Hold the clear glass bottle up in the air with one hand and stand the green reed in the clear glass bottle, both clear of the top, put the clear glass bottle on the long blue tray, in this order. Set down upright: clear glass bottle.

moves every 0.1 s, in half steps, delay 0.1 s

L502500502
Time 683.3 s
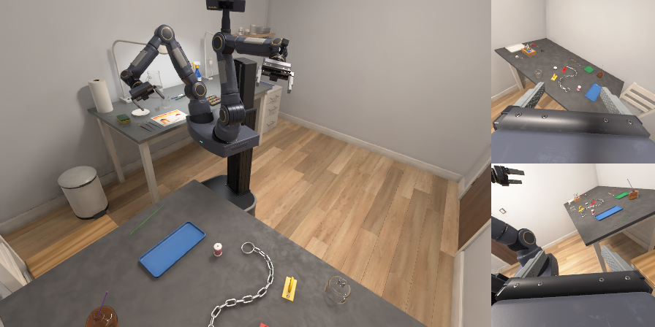C537 R391624536570530436429531437110e389559621 L531573469488540409401487507110e476556570

R502500502 B501504500
B503513500
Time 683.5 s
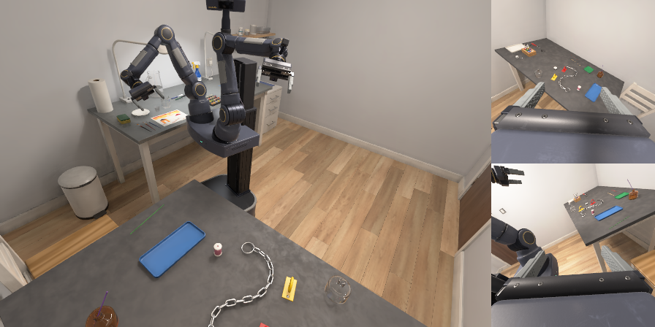C537 R390624536570530436429531437110e389559621 L531573469488540409401487507110e476556570

B505526501
B508539502
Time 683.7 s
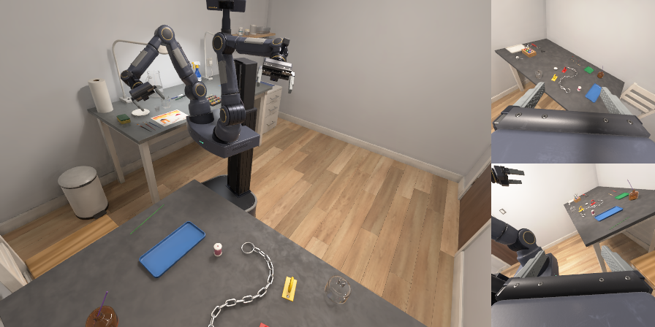C537 R392624533570530435429531437110e390559619 L532573467488540409401487507110e477556568

R505498493 B510550502
B512557502
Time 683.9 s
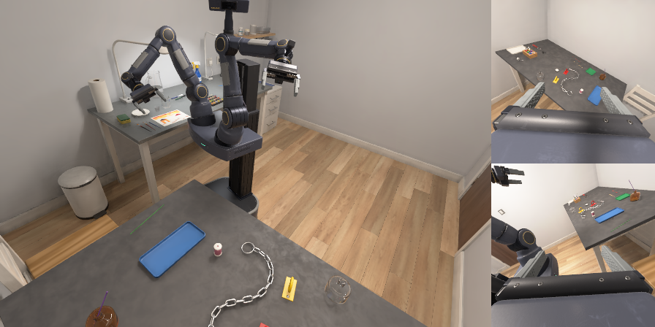C537 R397624525570530436429531437110e394559612 L537573459488540409401487507110e481555561

B512562502
B513565502
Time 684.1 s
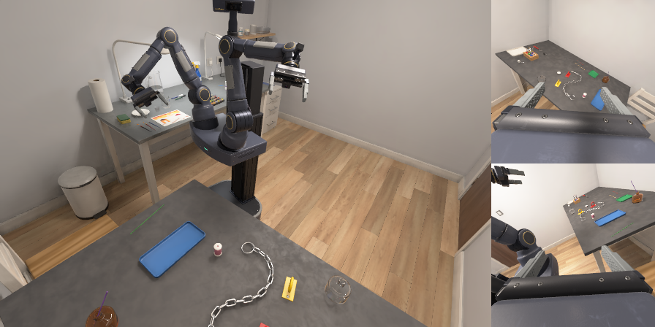C537 R402624513571530436429531437110e399559602 L543573447488540409401487507110e487555550

B512563502
B512558502
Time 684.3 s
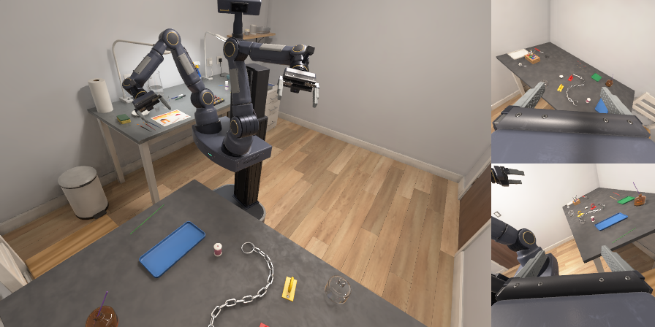C537 R409624500571531436429531437110e405559589 L550573435489540409401487507110e493556538

B510551502
B508541501
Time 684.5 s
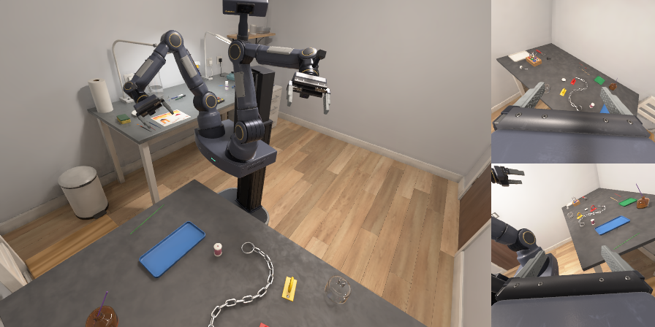C537 R415624489571531437430531436110e411559577 L556573424489541409401487506110e499556527

B506529501
B503515500
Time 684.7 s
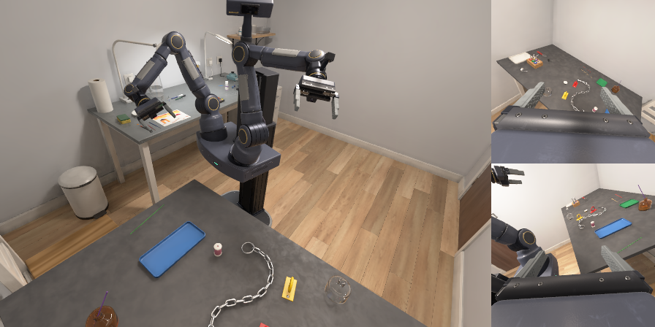C537 R419624482571531437430532436110e415559569 L560574417489541409401487506110e503556519

hold
hold
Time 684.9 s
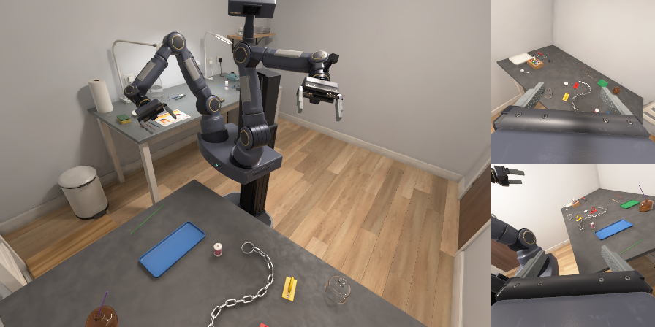C537 R420624479571531437430532436110e417559566 L561573415489541409401487506110e505556516

hold
L502500498
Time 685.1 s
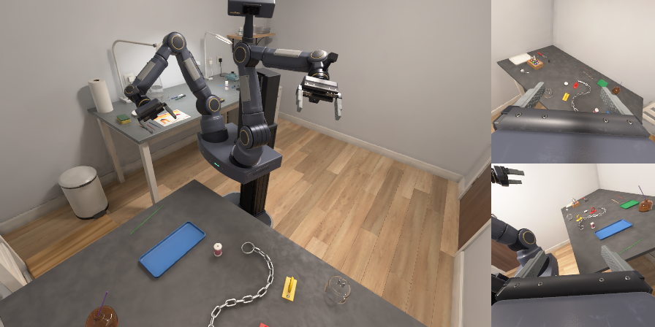C537 R419624480571530436430531436110e417559566 L561573416489540409401487506110e505556516

hold
hold
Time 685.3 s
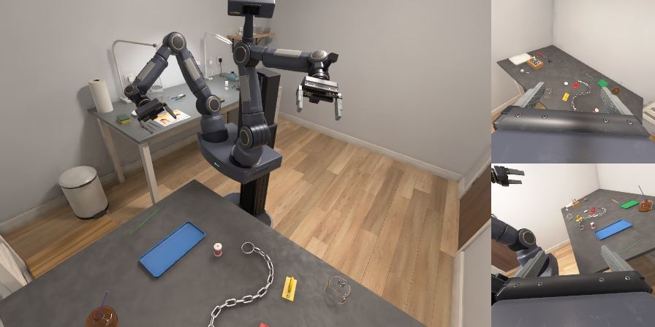C537 R420624480571530437430531436110e417559566 L561573416489540409401487506110e505556515

hold
R501504496503502504486 L503510495
R502512488507502507472 L508522487502500500500
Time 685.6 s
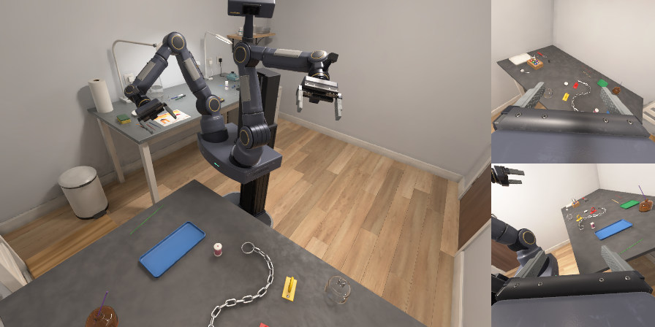C537 R420624480571531437430531436110e417559566 L561573415489540409401487506110e505556515

R505522475512504513500 L515544474504498497500
R507532465516508516460 L519562463504498497500
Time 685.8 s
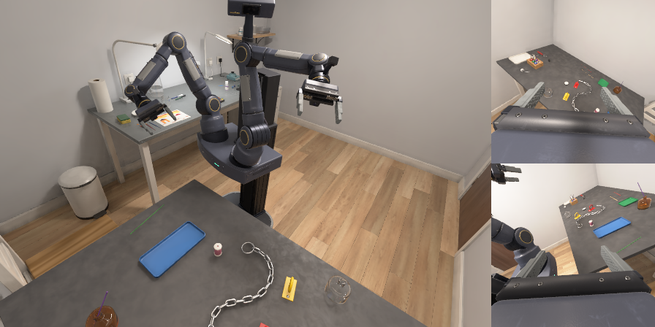C537 R420626478569535437428531438100e418559565 L562576414489541410401487506110e506555515

R508542455521512521474 L524580452504498497500
R507548447525516523473 L529590444503498495500
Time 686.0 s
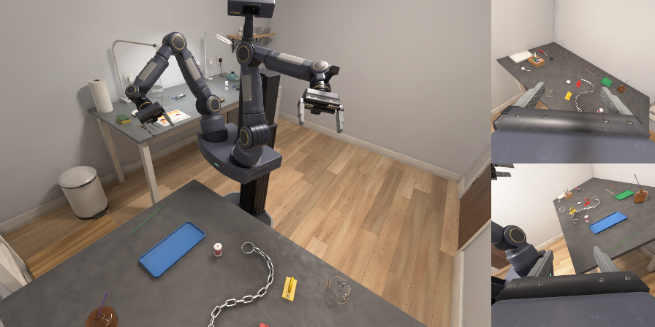C537 R420629474565543437424530442072e418558564 L563583409490543410401488505110e508554513

R506548443526520525500 L530596439505496495500
R506548441523522523484 L528596440503496495500
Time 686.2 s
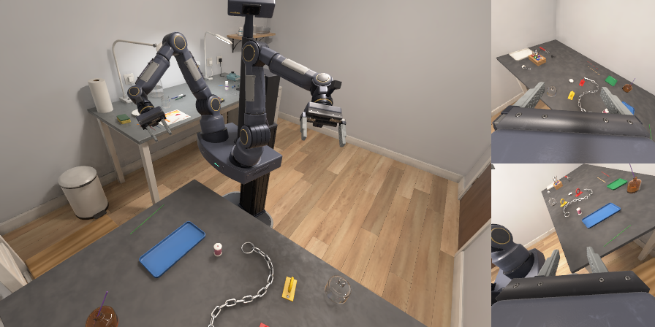C537 R421635468557554438419529450052e419558561 L566593403492544411401490504110e514552509

R506548441519526522500 L528594440501496496500e559488433
R506550439515530518487 L530594439501496496500
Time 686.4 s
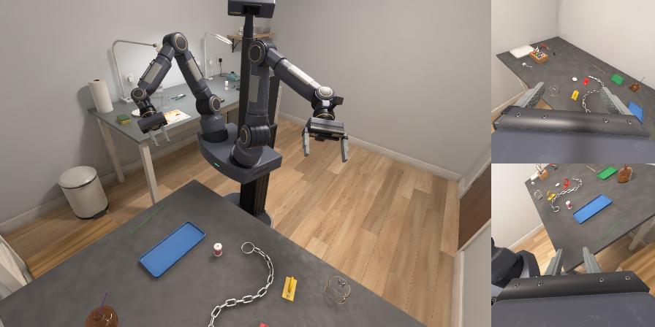C537 R422640462548563439413526459037e421557557 L569603397493545411400491503110e520551503

R506550441510534517500 L530594441501496496500
R504552443508536513497 L528594442499496496500
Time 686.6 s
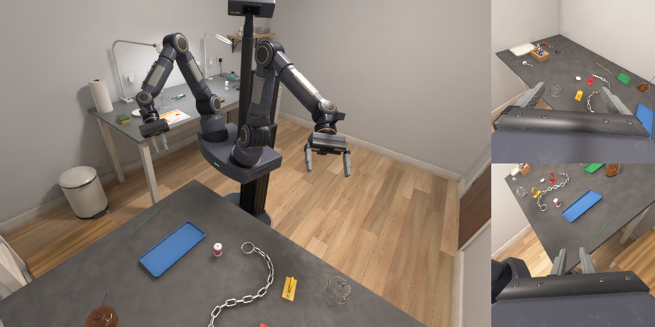C537 R422645456537569438407522469025e422557552 L572613390495546411400493502110e526550495

R503552445504538512500 L528594442495496497500
R501554447500538512500 L527594444494496497500
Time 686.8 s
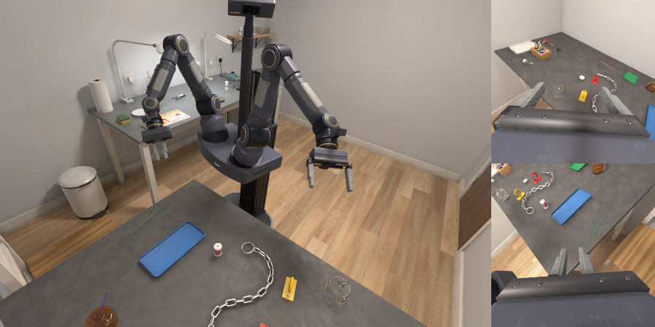C537 R423650449526572435403518482022e424558547 L575623384496546411400494501110e532550485

R501558451496538513500 L527594446493496495500
R502560457493538511500 L525594448493496495500
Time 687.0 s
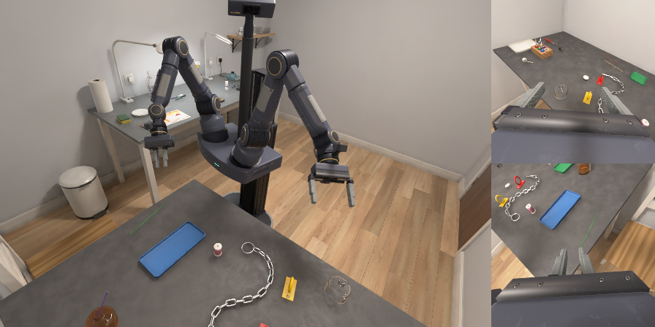C537 R423656443513572432401514495022e425559541 L577633378498544410400495500110e536552472

R499562464493538511500e405572458 L524596452493496495500
R497560462489538512500e416584445 L522596455492498497500
